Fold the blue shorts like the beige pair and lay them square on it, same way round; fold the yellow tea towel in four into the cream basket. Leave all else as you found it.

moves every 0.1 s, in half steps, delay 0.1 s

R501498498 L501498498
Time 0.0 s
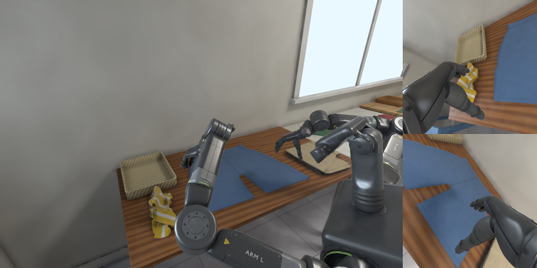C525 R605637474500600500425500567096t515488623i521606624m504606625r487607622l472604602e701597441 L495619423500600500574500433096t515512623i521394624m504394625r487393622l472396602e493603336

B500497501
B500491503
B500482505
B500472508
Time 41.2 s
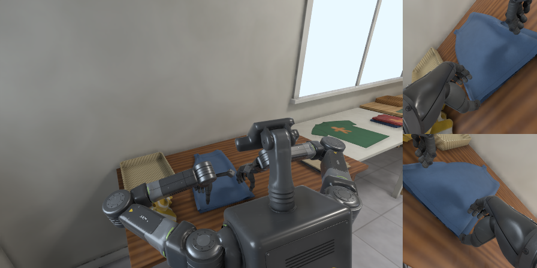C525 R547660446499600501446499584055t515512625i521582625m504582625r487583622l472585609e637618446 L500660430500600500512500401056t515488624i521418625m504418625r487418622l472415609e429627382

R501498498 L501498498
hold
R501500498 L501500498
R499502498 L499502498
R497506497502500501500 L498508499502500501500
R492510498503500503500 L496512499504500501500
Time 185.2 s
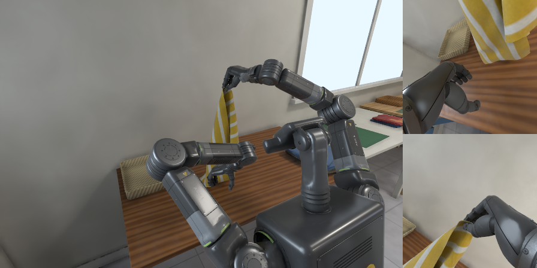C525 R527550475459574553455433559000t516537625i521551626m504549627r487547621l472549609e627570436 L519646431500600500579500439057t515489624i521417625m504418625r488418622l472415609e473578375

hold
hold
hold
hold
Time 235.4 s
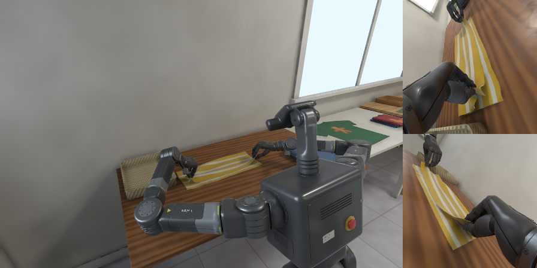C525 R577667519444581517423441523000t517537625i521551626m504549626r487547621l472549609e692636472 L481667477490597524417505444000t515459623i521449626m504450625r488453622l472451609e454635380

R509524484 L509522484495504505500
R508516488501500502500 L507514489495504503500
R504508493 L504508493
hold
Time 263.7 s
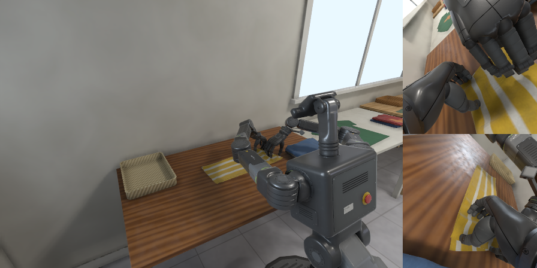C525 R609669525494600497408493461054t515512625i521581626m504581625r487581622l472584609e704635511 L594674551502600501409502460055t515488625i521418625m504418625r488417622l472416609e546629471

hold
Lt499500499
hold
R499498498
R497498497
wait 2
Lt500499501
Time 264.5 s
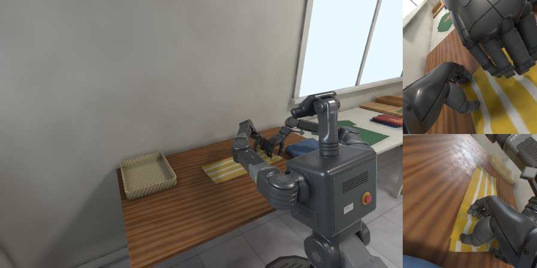C525 R609669525494600497408493460053t515513625i521581626m504581625r487581622l472584609e703635511 L594674551502600501409502460056t515489624i521418625m504418625r488417622l472416609e546629471

hold
Rt500503500i500497500m500496500r500497500l500498500
R503500503t500505500m500498500l500496500
R507502506501500498500t501519497i500490499m500495499 Lt499499500
R510504509t500504500i500498500m500498500
R512506509503500497500t500496500i500501500m500499500
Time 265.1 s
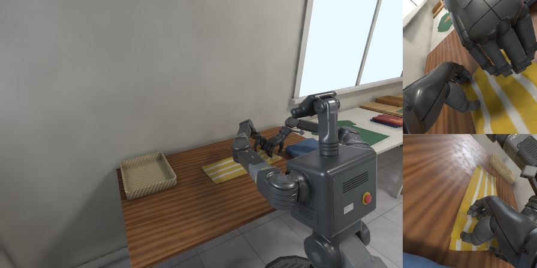C525 R610669526494600497408493461041t515520624i521576625m504578625r487578622l472580609e704635511 L594674551502600501409502460055t515488625i521418625m504418625r488417622l472416609e546629471

R512510509503500497500m500501500
R510514509501500496500
R507520506
R503522503
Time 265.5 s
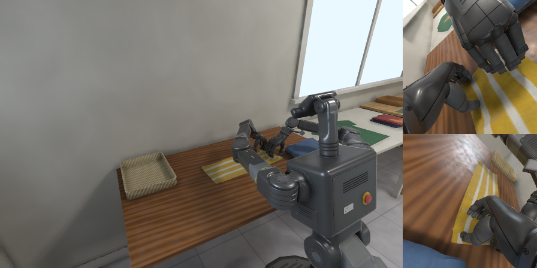C525 R612671528496600498408495460045t515517624i521577625m504577625r487578622l472580609e704636511 L594674551502600501409502460055t515488624i521418625m504418625r488417622l472416609e546629471

R502520501
R500514500
hold
hold
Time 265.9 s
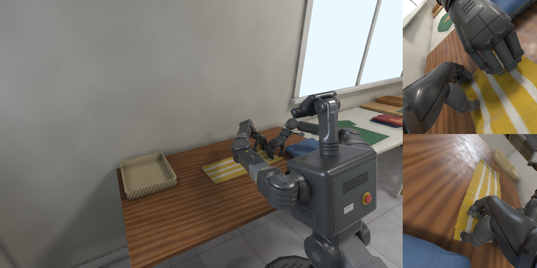C525 R613674529496600498408496461045t515517624i521577625m504577625r487578622l472580609e705637511 L594674551502600501409502460055t515488624i521418625m504418625r488417622l472416609e546629471

Ri500499500 Lt500499500i500501500r500501500
R497512497t499505500i500495500m500496500r500495500l500496500 L497502497t500495500i500505500m500505500r500505500l500504500
R493512496 L493502496
R491512494t499504500i500495500m500496500r500495500l500496500 L491502495i500505500m500505500r500505500l500504500
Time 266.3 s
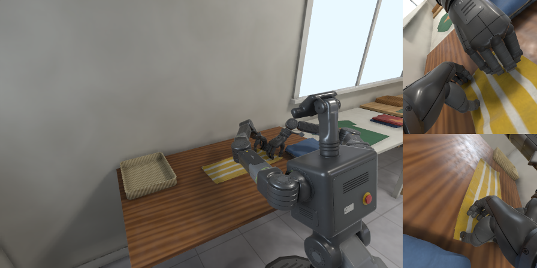C525 R613674529497600498408497461042t516517624i521574625m504575625r487576622l472577609e704637511 L594674551502600501409502460051t514487624i521421625m504421625r488420622l472419609e546629471

R489512493499498504500t499500500i500495500m500496500r500495500l500496500 L489502495t501495500i500505500m500505500r500505500l500504500
R489512493i500495500m500496500r500495500l500496500 L489502495501500498500m500505500r500505500l500504500
R489512493i500495500m500496500r500495500l500495500 L491502494t500496500i500504500m500505500r500505500l500504500
R489512493497500503500t500502500i500495500m500496500r500495500l500495500 L491502494t500496500i500504500m500505500r500505500l500504500
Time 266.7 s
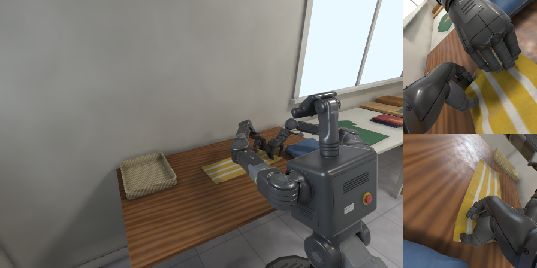C525 R611674528496600499408496460041t515513624i521568625m504570625r487569622l472572609e703637511 L592674550502600501409502460039t515481624i521426625m504427625r488426622l472424609e544629470

R489512493496500505500t500502500i500495500m500496500r500495500l500495500 L491502494501500498500t500496500i500504500m500505500r500505500l500505500
R489512493496500507500i500495500m500496500r500495500l501494500 L489502495501500496500t500496500i500504500m500505500r500505500l500505500
R489512493i500495500m500496500r500495500l501494500 L489502495t500497500i500504500m500505500r500505500l500505500
R490512491496500507500t500505501i500495500m500496501r500495500l500494500 L489504495t500497500i500504500m500505500r500505500l500505500
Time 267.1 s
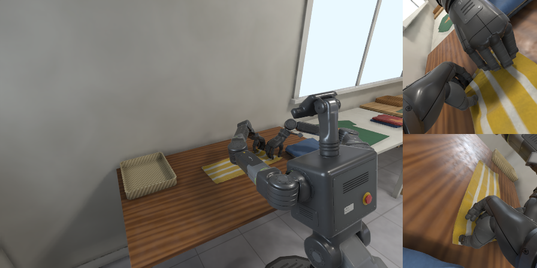C525 R610674528495600498408494461039t515509624i521562626m504565625r487563622l472565609e703637511 L591674550503600501409504460028t515475624i521431625m504433625r488433622l472430609e542630469

R490512491496500507500i500494500m500496501r500495500l500494500 L491504495501500498500t500497500i500504500m500505500r500506500l500505500
R490514491495500511500i500494500m500495500r500495500l500494500 L489504495503500497500i500504500m500505500r500506500l500506500
R489514493495498511500t500506500i500494499m500494499r500495500l500494500 L489502495t500498501i500505500m500505500r500506500l501506500
Ri500494499m500494499r500494500l500494500 L489504493501500496500t500498501i500505500m500505500r500506500l501506500
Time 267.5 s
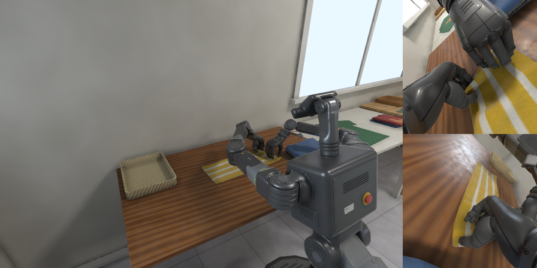C525 R608674527491600497408491461036t515505624i521555626m504559626r487556622l472557610e703638511 L589674549505600503409505460018t515470623i521436625m504439626r488440622l472437609e539630469

Ri500495500m500495500r500494500l500494500 L489504495501500496500t500498501i500505500m500505500r500506500l500506500
Ri500496500m500496500r500494500l500494500 L491504495501500496500t500497501i500505500m500506500r500506500l500506500
Ri500496499m500495500r500495500 Lt500497501i500506500m500506500r500506500l500506500
Rm500495500 Lt500496500i500506499m500507499r500506499l500506500
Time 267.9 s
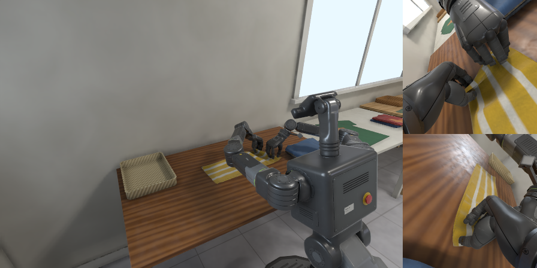C525 R607674527490599497409490461029t514506624i521549625m504553625r487549622l472550610e703639511 L588674549507600504409508460008t515466624i521441626m504445626r488448622l472444610e537631468

Rm500495500 Lt500494500i500507500m500507499l500506500
Rt501518499i500498499m500498499 Li500507500m500507499
Rt503536494i499490495m500495496 Lt500498499i500508498m500502498
R497516495t505550486i498484491m501491494 Lt501486496i500510497m500506497r500501500
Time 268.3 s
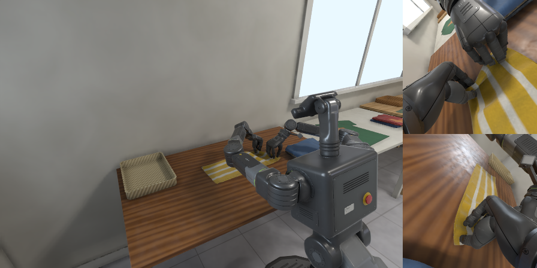C525 R607674527490599497409490460015t514514624i520541622m504548625r487547622l472549610e703639511 L588674549507600504409508460003t515465626i521446627m504448627r487452621l472451610e537632467

Rt506544482i498486491m501489494 Lt503469488i499517493m501511495
R499512496497500503500t506540483m500489496 Lt506455477i497524489m501515493
Rt506540482 Lt506452472i494526486m501515491
Rt506540482m501491495 Li492524487m500516491
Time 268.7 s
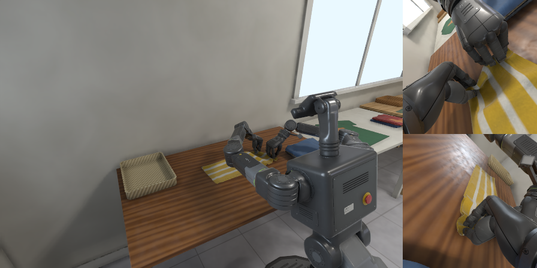C525 R607674527488599496409487460000t514528623i520541622m504544623r487547622l472549610e703639511 L588674549507600503409508460000t516464625i525448626m505449627r487452622l472451610e536631467

Rt506541481 Li495526486
hold
R499514496
Li496528486
R499512496t505536485i498488493m501495497r500503500l499504500
R501508496499500498500t503516495i500508501m499512501r499515501l498514501
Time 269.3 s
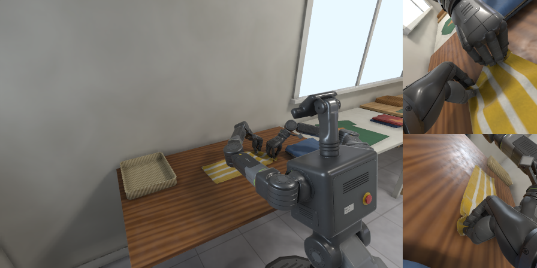C525 R607674527487599496409487460000t514529623i520542623m503544624r487547622l472549610e703639511 L588674549507600504409508460000t515463625i522447627m505449627r487453622l472451610e536631467

R501504496t501493501i501529503m500528502r499523501l499526501
R499498498499500498500t500483502i500529503m500526502r499526501l501525500 Lt507453473
R499490498501500498500t500478502i499525500m503520500r502513499
R501488498t500480501i500515499m502511500r502509498l502508498
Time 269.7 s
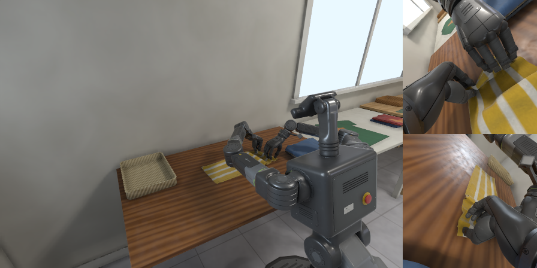C525 R607674527489599495409488460032t515524624i521570626m503571625r486573623l471576610e703639511 L588674549507600503409508460000t515463625i522447626m505449627r487452622l472451610e536631467

R501488498501500496500t501487500i500506500m501506500 Lm501517491
R501488498t500498500m500502500
R501488498501500496500t500504500l500501500
R502490499503500497500t500506500i500499500
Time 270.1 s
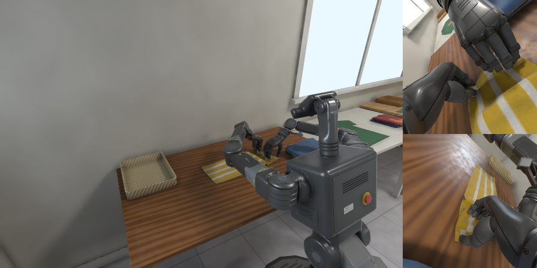C525 R607672527491599495409490460054t515510624i521579626m504578625r488579621l473581609e702638512 L588674549507600503409508460000t514463625i522447627m503449627r487453622l472451610e536631467

R504490501503500497500
R504490501502500494500 Lt507453472i496529485
R506490502502500494500t500501500e497488503
R506490502502500494500e499486502
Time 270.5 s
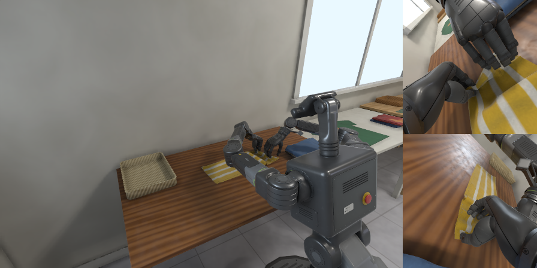C525 R609670527494600497408493460049t515514624i521578626m504578625r488579621l472581609e702637512 L588674549507600504409508460000t514463625i522447627m503449627r487453622l472451610e536631467

R508494502
R508494502501500496500
hold
R502496499
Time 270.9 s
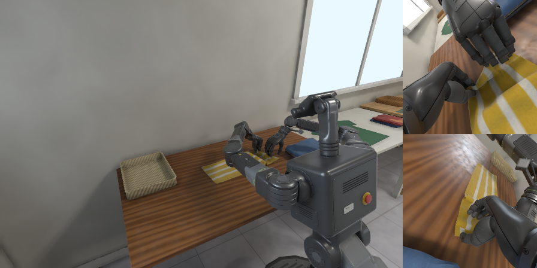C525 R610669528497600498408496460048t515515624i521578626m504578625r488579621l472581609e702635512 L588674549507600504409508460000t514463625i522447627m503449627r487453622l472451610e536631467

hold
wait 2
R492504500
R485508500
R482514499
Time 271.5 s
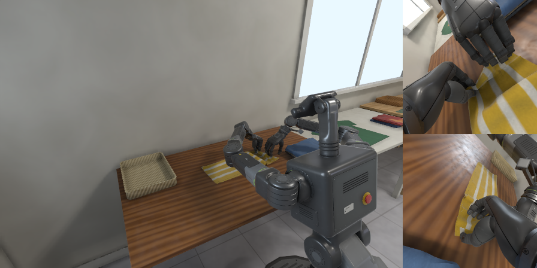C525 R610669528497600498408496460048t515515624i521578626m504578625r488579621l472581609e702635512 L588674549507600504409508460000t514463625i522447627m503449627r487453622l472451610e536631467

R482516499
R486518498
R490520499
R494520498502500501500
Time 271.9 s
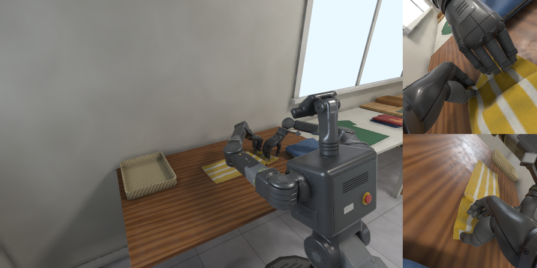C525 R607673528497600498408496460048t515515624i521578626m504578625r488579621l472581609e700636513 L588674549507600504409508460000t514463625i522447627m503449627r487453622l472451610e536631467

R496518499
Rt499501500
hold
hold
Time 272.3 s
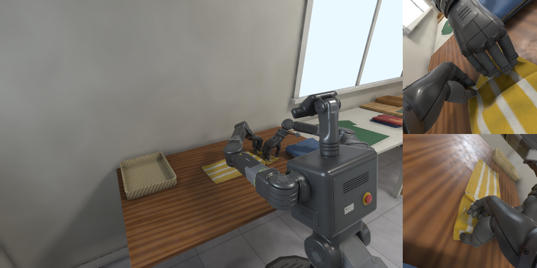C525 R606674528497600499408497460049t516514624i521578626m504578625r488579621l472581609e699637513 L588674549507600504409508460000t514463625i522447627m503449627r487453622l472451610e536631467

R502512499t499505500i500495500m500495500r500495500l500495500
R504512501
R506512502i500495500m500495500r500495500l500495500
R506512502497500503500t499505500i500494500m500495500r500495500l500495500
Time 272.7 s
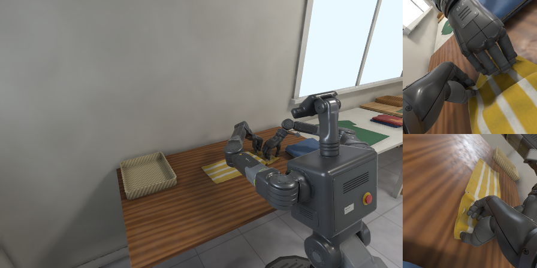C525 R607674528497600499408497460043t516516624i521574626m504574625r488574621l472577609e699637513 L588674549507600504409508460000t514463625i522447627m503449627r487453622l472451610e537631467

R508512502i500494500r500495500l500495500
R508512502i500494500m500495501r500495500l500495500
R508512500t499503501i500494500m500495500r500495500l500495500
R508512500497500503500t499502501i500494500m500495500r500495500l500495500
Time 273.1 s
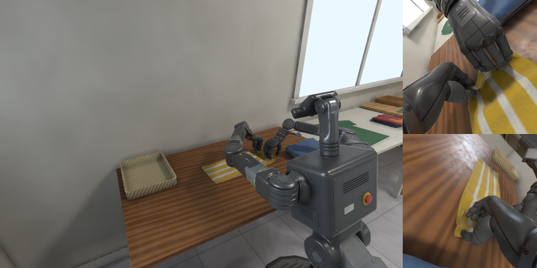C525 R608674529496600499408496461032t516521624i521568626m504568626r488568621l472570609e700637513 L588674549507600504409508460000t514463625i522447627m503449627r487453622l472451610e537631467

R508512500t499503501i500494500m500494500r500495500l500495500
R508512502497500503500t499503501i500493500m500495500r500495500l500495500
R508512502499498504500t499503501i500493500m500495500r500495500l500495500
R508512502498498506500t499503500i500493499m500494499r500495500l500495500
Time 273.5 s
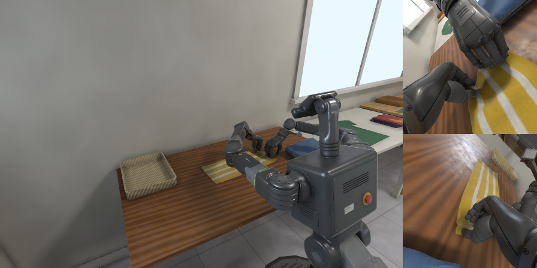C525 R609674530495600498408494461019t516526624i521560626m504561626r488562621l472564609e702637512 L588674549507600504409508460000t514463625i522447627m503449627r487453622l472451610e537631467

R508512500496500505500t499504500i500492499m500495500r500495500l500495500
R508512502496500505500t498504500i500493499m500495500r500495500l500495500
R508512502496500505500i500494500m500495500r500495500l501495500
R508512502496500507500t499504501i500494499m500494500r500495500l501495500
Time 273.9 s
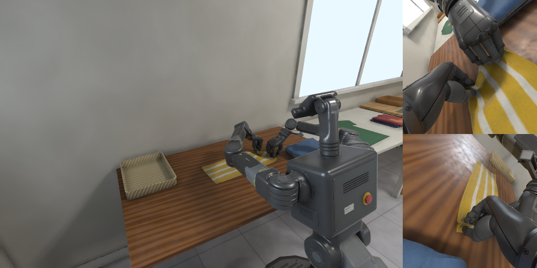C525 R610674530491600497409491460008t516531624i521553626m504556626r488556622l472557609e703638511 L588674549507600504409508460000t514463625i522447627m503449627r487453622l472451610e537631467

Ri500493498m500494499r500494500l500495500
R506514500t499505500i500497499m500493499r500494499l500495500
Rt500510497i499492497m500494497r500493499l500496500
Rt502526490i498483493m501490495
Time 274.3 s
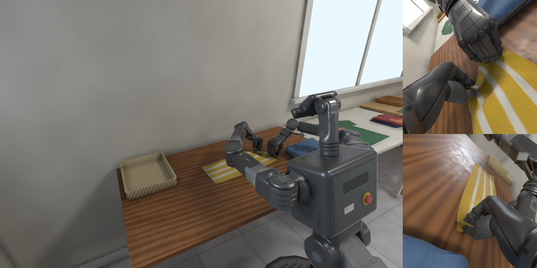C525 R611674530488599495409487461004t516534625i521552626m504554627r487552623l472551609e705639510 L588674549507600504409508460000t514463625i522447627m503449627r487453622l472451610e537631467

Rt505540479i497475487m501485492r501492496
Rt506542476i497473486m501485492r502491496l500499500
hold
Rt506542476i497473485m501486492
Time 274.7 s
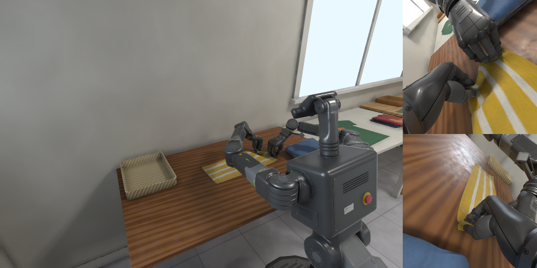C525 R611674530488599495409487460000t515536624i521550626m503551626r487550622l472549609e705639510 L588674549507600504409508460000t514463625i522447627m503449627r487453621l472451610e537631467

Rm503486492
Rt506542476
Rm502485492
hold
R503510497 L496504499
R501506496499500496500 L498500499499500502500
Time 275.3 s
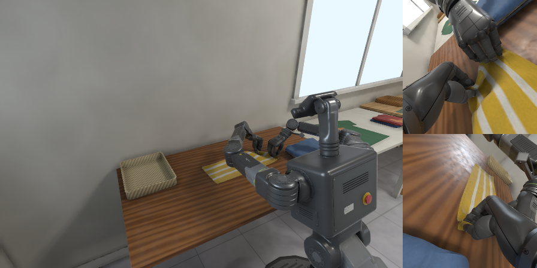C525 R611674530487599495409487460000t515536624i521551626m502551626r487549622l472549609e705639510 L588674549507600504409508460000t514463625i522447627m503449627r487453621l472451610e537631467

R497498495500500494500 L501492502497500503500
R494488492502500492500 L503486503496498505500
R488478491503500490500 L506476502498498508500
R485468488505500491500 L506468500498498508500
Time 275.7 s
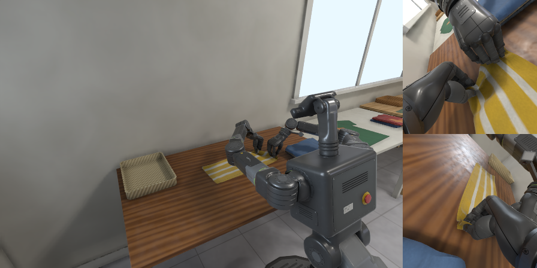C525 R610673530491600496409490460000t516536624i521551626m502550626r488548622l472549609e704638511 L589673550505600502409505459000t514463625i522447627m503449627r487453621l472451610e539630468

R481462486505500491500e477474515 L506464500498500506500
R481462486504500493500t506542476 L504464499496500505500
R480460488502500494500 L501462498e517470505
R480462488501502496500 L497462495
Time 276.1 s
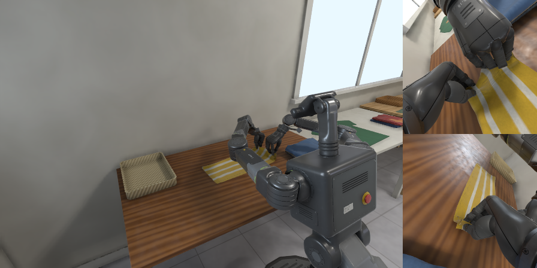C525 R607666528496600499409496459000t516536624i521551626m502550626r488546621l472549609e700634513 L590666550500600500409500459000t514462625i522447627m503449627r487453621l472451610e542625470

R478462488501502496500 L491462494500502500500
R477462485 L488462491
R477462485501500498500 L488462491
R477462485501502498500 L486462490
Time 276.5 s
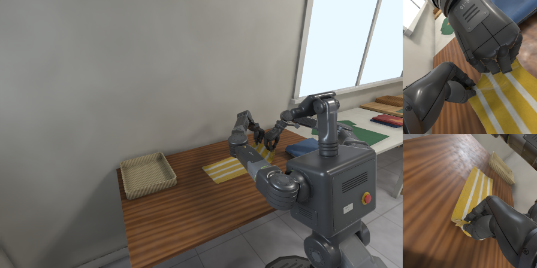C525 R603659526499600499408498460000t516536624i521551626m502550626r488546621l472549609e696631515 L589659549500600500408500460000t514463625i522447627m503449627r487453621l472451610e542620469

R475464487 L486462490500502500500
R473464484501502498500 L484462491
R471464484 L482462489
R471464484 L478466488500502500500e492478492
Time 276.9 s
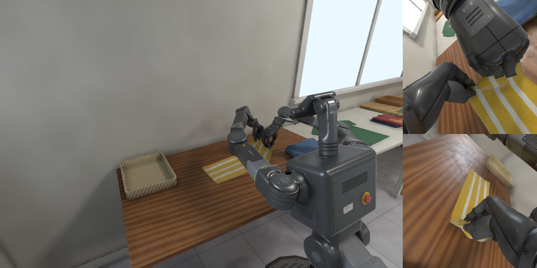C525 R598652524500600499408499461000t516537624i521551626m502550626r488545621l472549609e691628517 L586651548500600500408500461000t514463625i522447627m503449627r487453621l472451610e541617469

R467466483502502501500 L475466485e488476492
R466466480e471476507 L473464484
R464466480500502500500 L470464481500502500500
R464464480500502500500 L468464481
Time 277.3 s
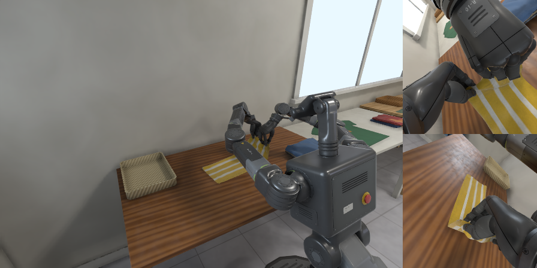C525 R592646521500600500408500462000t516536624i521551626m502550626r488545621l472549609e685624519 L581645546500600500408500461000t514463625i522447627m503449627r487453621l472451610e537612467

R462468479500502500500 L466468480500502500500
R464470480 L468470481
R467474483500502500500 L472472482500502500500
R473476484 L474476482
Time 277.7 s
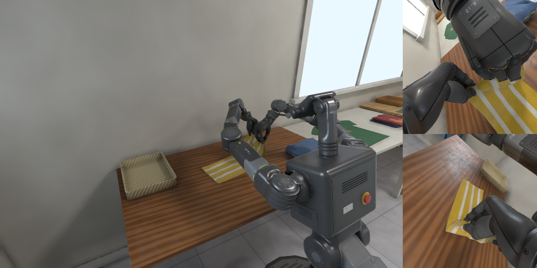C525 R585639517500600500407500463000t516536624i521551626m502550626r488545621l472549609e678620520 L575639543500600500407500463000t514462625i522447627m503449627r487453621l472451610e533610465

R479484486500502500500 L479482486
R484486489 L484486489
R489492493 L492492492
hold
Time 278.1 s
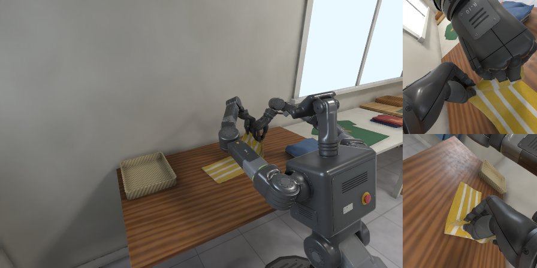C525 R581637515500600500407500464000t516537624i521551626m502550626r488545621l472549609e674617520 L571636541500600500407500463000t514462625i522447627m503449627r487453621l472451610e530608463

hold
hold
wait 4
B500501503
B500507516
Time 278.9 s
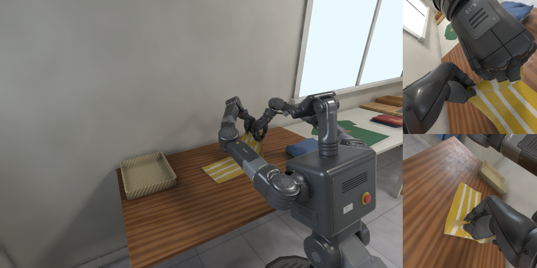C525 R581636515500600500407500464000t516537624i521551626m502550626r488545621l472549609e673617520 L571636541500600500407500463000t514462625i522447627m503449627r487453621l472451610e530608463

B501515534
R493498494 B501522549
B501524553
B500521545
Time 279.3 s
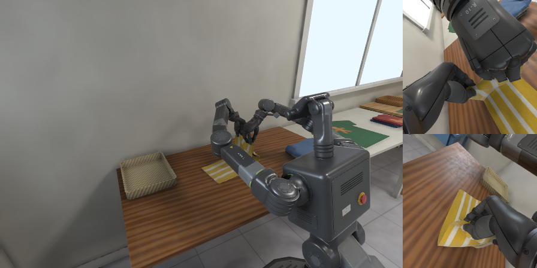C525 R563637507500600499411500454000t516537624i521551626m502550626r488545621l472549609e658617522 L550636532500600500411500454000t514463625i522447627m503449627r487453621l472451610e519608452

B500513529
hold
hold
hold
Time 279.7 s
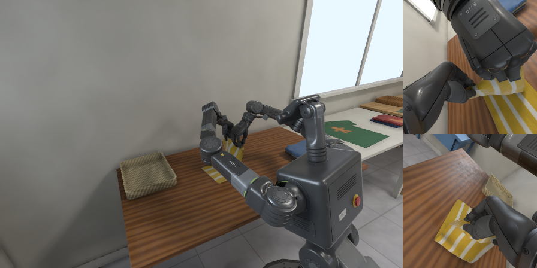C525 R551636500500600500414500448000t516537624i521552626m502550626r488545621l472549609e641617522 L536635523500600500415501448000t514462625i522447627m503449627r487453621l472451610e509608440

hold
hold
hold
hold
